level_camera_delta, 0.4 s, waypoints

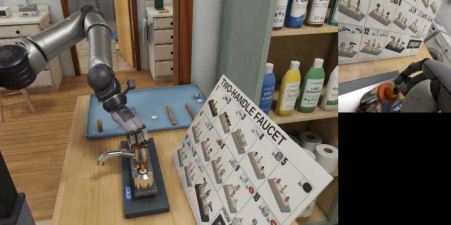R -88 446 596, 8 99 6, 67 -1 -74, 20, tips 14 16 91, 14 61 92, 5 37 57, -8 35 50. Base. Camera 1438, -1 50 86, 100 1 0

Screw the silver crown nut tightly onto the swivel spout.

R500468500500499500506t499496500i499505500m500500505r500499505 B500500500
